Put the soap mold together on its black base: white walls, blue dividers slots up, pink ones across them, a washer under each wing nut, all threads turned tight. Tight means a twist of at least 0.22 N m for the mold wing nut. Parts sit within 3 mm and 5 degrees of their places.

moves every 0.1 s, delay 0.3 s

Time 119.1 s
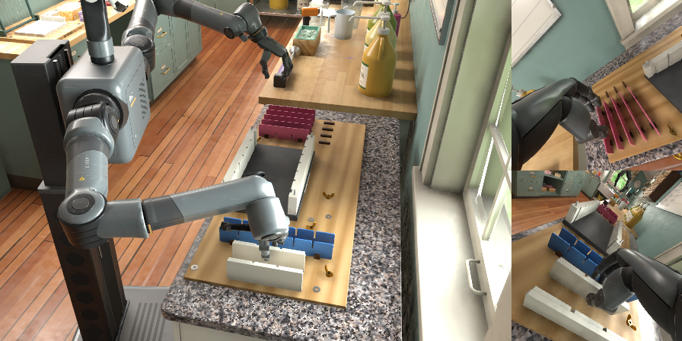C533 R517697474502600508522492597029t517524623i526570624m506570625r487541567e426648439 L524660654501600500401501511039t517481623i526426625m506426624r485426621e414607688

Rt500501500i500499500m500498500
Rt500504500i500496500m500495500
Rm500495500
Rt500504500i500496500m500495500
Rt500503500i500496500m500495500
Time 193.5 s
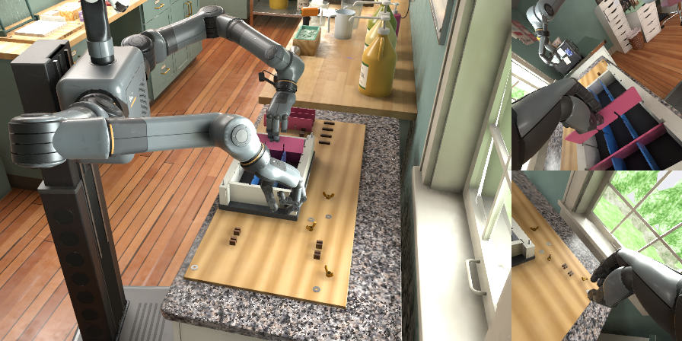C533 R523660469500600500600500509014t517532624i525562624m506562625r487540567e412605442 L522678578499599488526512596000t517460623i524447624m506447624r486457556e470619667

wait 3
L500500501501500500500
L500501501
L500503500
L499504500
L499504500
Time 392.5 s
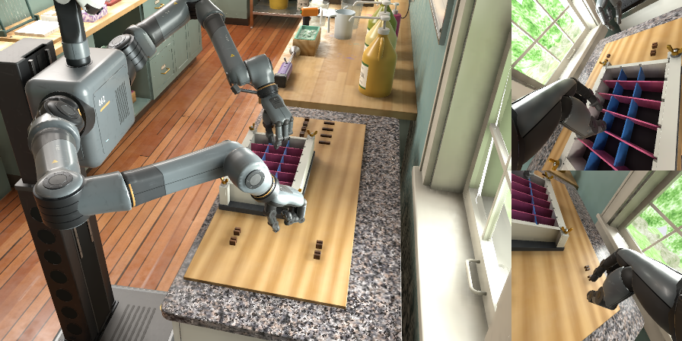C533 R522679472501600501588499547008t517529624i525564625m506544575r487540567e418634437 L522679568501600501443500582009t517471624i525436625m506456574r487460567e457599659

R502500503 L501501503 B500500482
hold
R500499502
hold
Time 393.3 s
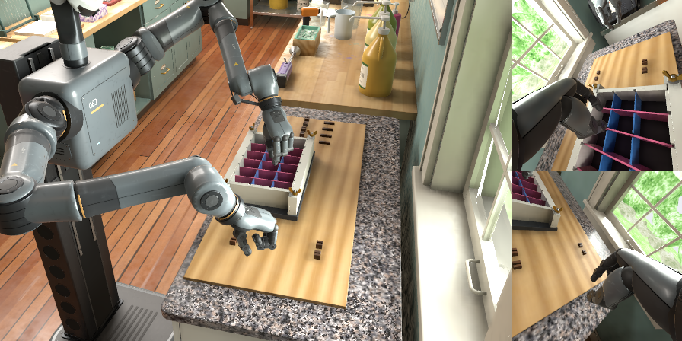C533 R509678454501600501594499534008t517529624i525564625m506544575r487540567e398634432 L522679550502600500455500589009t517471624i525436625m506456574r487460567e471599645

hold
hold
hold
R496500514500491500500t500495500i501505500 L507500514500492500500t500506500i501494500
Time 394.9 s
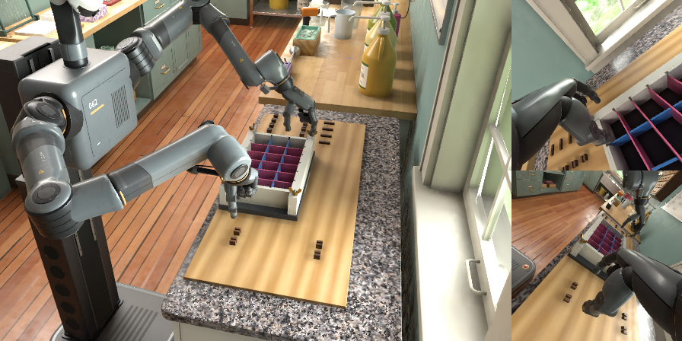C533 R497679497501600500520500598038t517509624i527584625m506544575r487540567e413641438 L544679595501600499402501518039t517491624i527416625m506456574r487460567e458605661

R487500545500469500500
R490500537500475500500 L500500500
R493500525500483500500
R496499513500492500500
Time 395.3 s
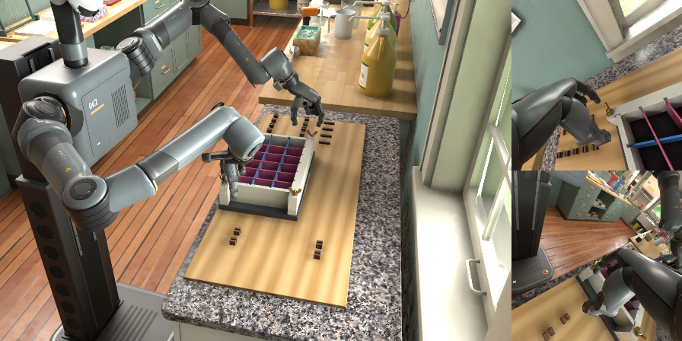C533 R492679518500600501472500596038t517509624i527584625m506544575r487540567e427644447 L549679604501600499400501498039t517491624i527416625m506456574r487460567e457605662

R498500503500498500500
hold
hold
hold
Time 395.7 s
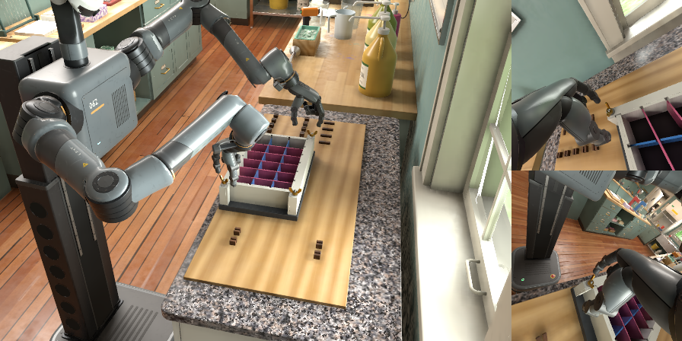C533 R489679527501600500452500588038t517509624i527584625m506544575r487540567e435645455 L549679605501600499400501498039t517491624i527416625m506456574r487460567e457605662

hold
hold
hold
R501502493500501500500e497497496 L495501503501502500500
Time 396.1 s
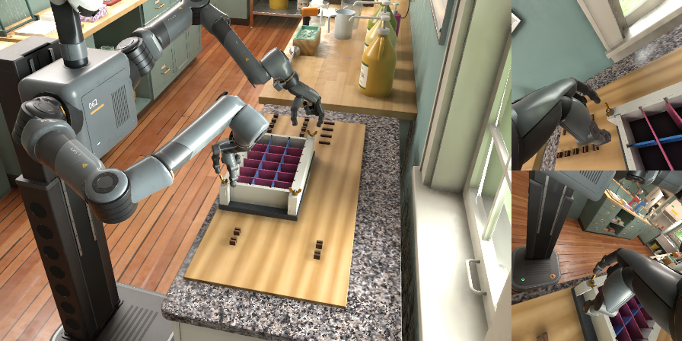C533 R489679527501600500452500588038t517509624i527584625m506544575r487540567e435645454 L549679605501600499400501499039t517491624i527416625m506456574r487460567e457605662

R501503488501503501500 L491503506502504500500
R500505490 L492506505
R500508495 L495508502
R500512498500501500500 L498511501500501500500
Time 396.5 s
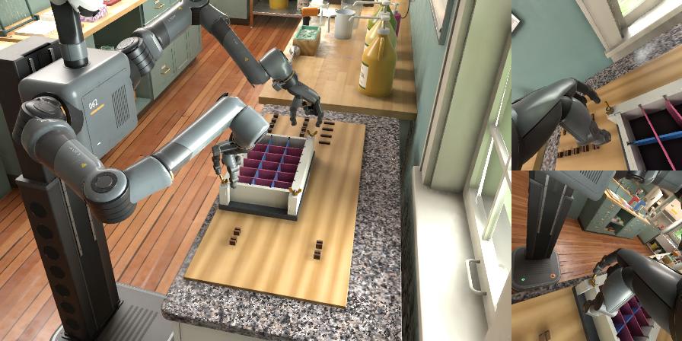C533 R489680525500600500453500588038t517509624i527584625m506544575r487540567e434645454 L548680605501600500400501500039t517491624i527416625m506456574r487460567e457605662

R500512500 L501512500
R499508505 L502508497
R499503509 L502503493
R501500510 L501500489
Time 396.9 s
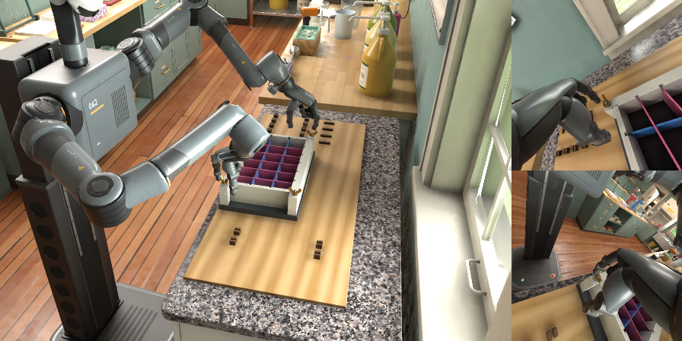C533 R489683523500600501455499589038t517509624i527584625m506544575r487540567e432646452 L546683606501600501400501503039t517491624i527416625m506456574r487460567e455607664

R505499509 L499500488
R509500506 L496500487
R512500504500500500500 L493500486
R514500502i500501500 L491500489i500503500
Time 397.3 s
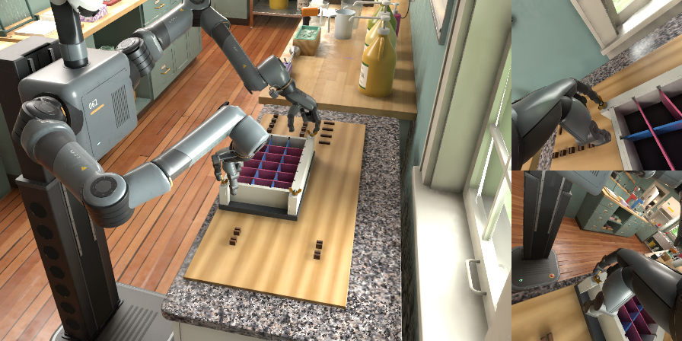C533 R489685527500600501455499589038t517509624i527583625m506544575r487540567e433647454 L547685604501600501400501502039t517491624i527416625m506456574r487460567e458607662

R514500499 L489500493
R512500496 L489500498i499505501
R510499493i500496500 L490500502i499506501
R506499491i500495500 L492501506i499506500
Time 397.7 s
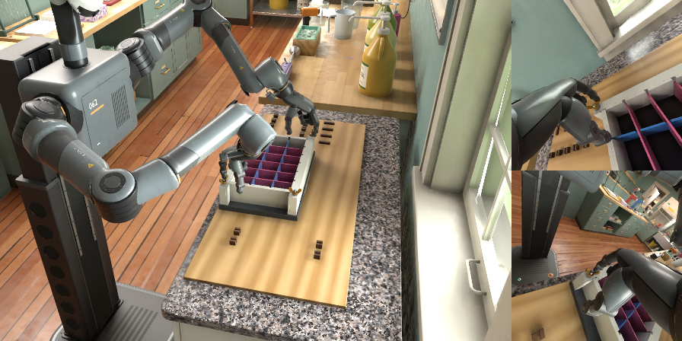C533 R494685528499600501455499589040t517509624i527587625m506544575r487540567e437647457 L544685599501600501400501503041t517491624i527412625m506456574r487460567e459607661

R503500489i500494500 L493501508i499506500
R499500489i500494499 L496500511
R495500491i500494499 L499499513i500504500
R491500493i500495500 L502500514
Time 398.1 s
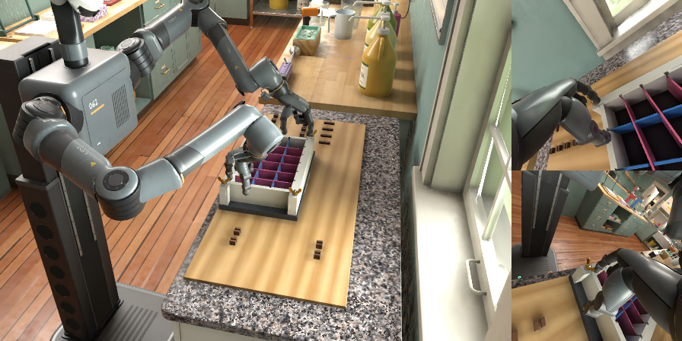C533 R498685526499600501455499589040t517508624i527587625m506544575r487540567e438647459 L540685600501600501400501503039t517491624i527415625m506456574r487460567e456607663

R489500495 L505500513i500501499
R488500497e492498491 L508500511
R487500499i500501500 L510499507i500497500
R488500502 L510500504i500496500
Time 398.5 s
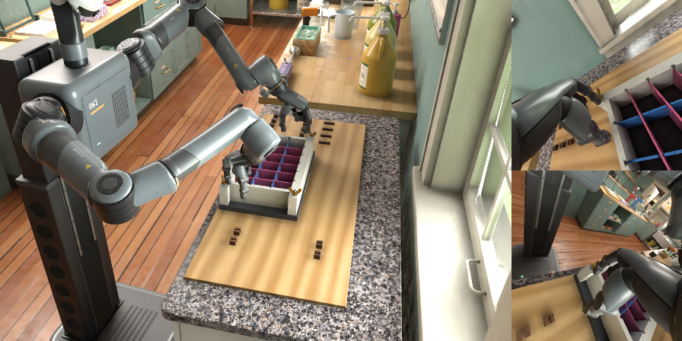C533 R495685522500600501456499590037t517508624i527581624m506544575r487540567e436647456 L540685605501600501400501503037t517491624i527420625m506456574r487460567e453608666

R489501504i501504500 L510500499i501494500
R492500507i501505500 L509500496i501494500e508494493
R495500509i501506501 L508500493i501493500e509495492
R499500510i501506501 L506500490
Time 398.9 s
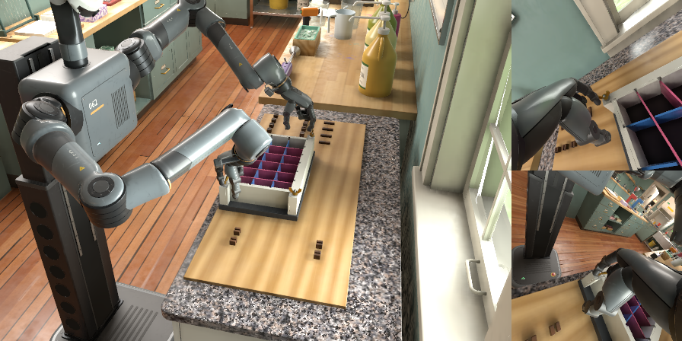C533 R490685522500600501455499590036t517509624i526579625m506544575r487540567e433646453 L544685608501600501400501503036t517491624i526421625m506456574r487460567e453608666

R503501510i501506500 L502501488i501494500
R507500509i501505500 L499500486
R510500508 L497500486i500496500
R512500505i501504500 L494500486
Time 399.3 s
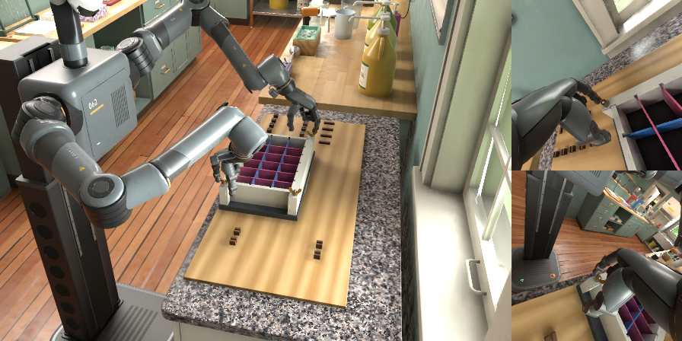C533 R489685525500600501455499589038t517509624i527582625m506544575r487540567e432647453 L547685605501600501400501502038t517491624i527417625m506456574r487460567e457607663

R513500503 L491500488
R513500499i500500499 L489500492i500503501
R513500497i500498500 L489500497i499505501
R510500494i500496500 L490500501i499507501
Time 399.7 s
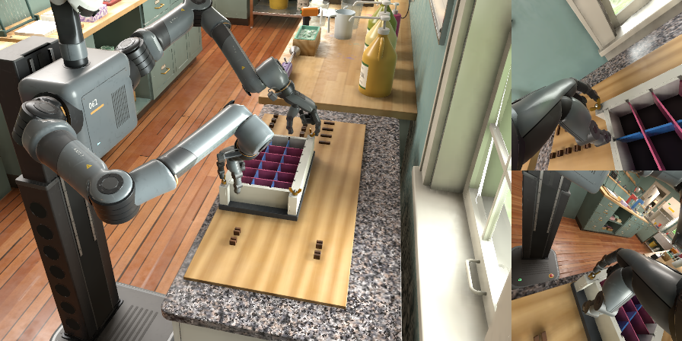C533 R492685528499600501455499589041t517509624i527588625m506544575r487540567e436647456 L545685601501600501400501502042t517491624i528410625m506456574r487460567e459606661

R507499491i500494500 L491500504i499508500
R504500490i499492500 L493500507i499508500
R500500490i499492500 L495500511i499508500
R495500490i499492500 L498500513
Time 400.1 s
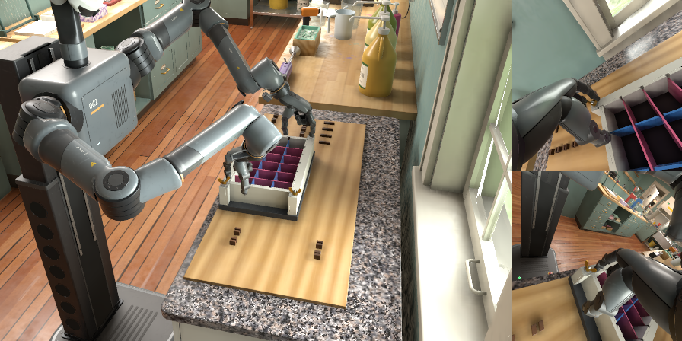C533 R497685527499600501455499589042t517508624i528590625m506544575r487540567e438647459 L541685600501600501400501503041t517491624i527411625m506456574r487460567e457607662

R492500492 L501500514i499505500
R489500494i500495500 L505500513
R488500496 L507500512
R487500498i500499500 L509500508i500498500
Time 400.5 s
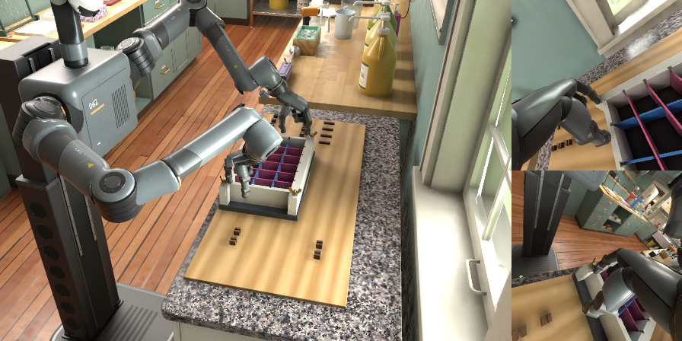C533 R497685523500600501456499590038t517508624i527583625m506544575r487540567e437647457 L540685604501600501400501503038t517491624i527419625m506456574r487460567e454607665

R488500502i500502501e493499493 L510500505i500496500
R489500504i500504501e495499495 L510500500i500495500
R492501506i501505501e498499498 L509500497i501494500
R496501505i501505500 L506500497i501493499
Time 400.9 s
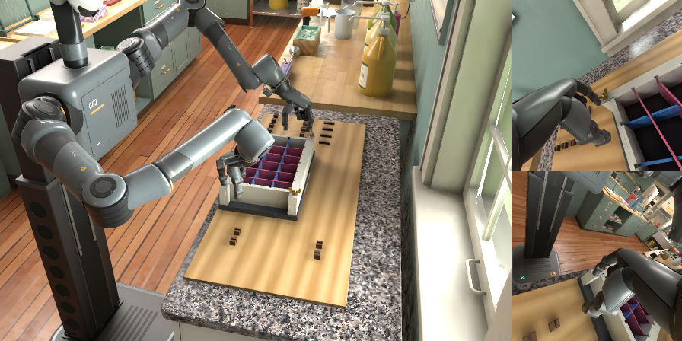C533 R492685521500600501456499590036t517509624i526578624m506544575r487540567e433647454 L543685608501600501400501503036t517491624i526422625m506456574r487460567e453608666

Ri501506500 Li501493499
Li501493500
Ri501506499 Li501494500
hold
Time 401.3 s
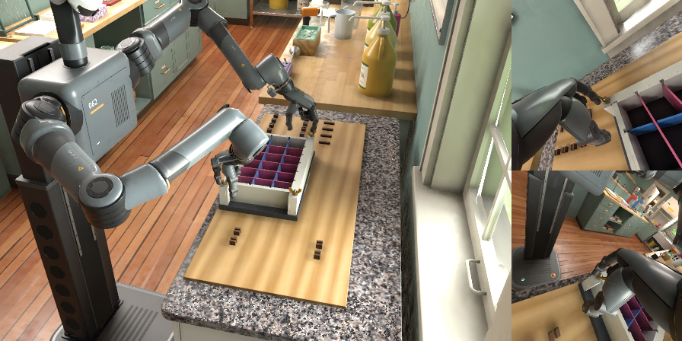C533 R489685523500600501455499589037t517509624i527580625m506544575r487540567e432647452 L546685607501600501400501503037t517491624i527419625m506456574r487460567e455607664

hold
R499500503i501505500 L502500496
R499500507 L504500493
R501500509 L503500490i500498500
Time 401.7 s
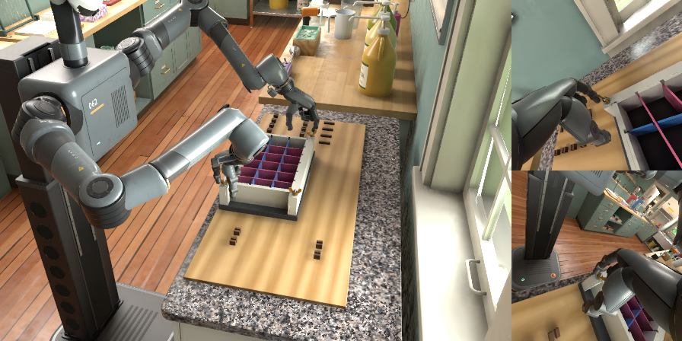C533 R489685523500600501455499589038t517509624i527583625m506544575r487540567e432647452 L546685607501600501400501503039t517491624i527415625m506456574r487460567e455607664

R504500509 L501500488
R508500509 L498500487
R510500507i500502500 L495500487i500499500
R512500504 L492500488i500501501
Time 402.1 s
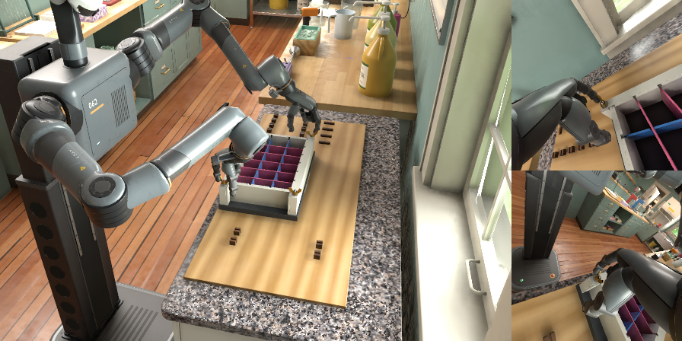C533 R489685526500600501455499589039t517508624i527585625m506544575r487540567e433647453 L547685604501600501400501502040t517491624i527414625m506456574r487460567e457607663

R513500501i500499500 L490501491i500503501
R513499497 L489501495i499505501
R512500494i500496500 L490501499i499507500
R509500492i500494500 L491500503i499508500
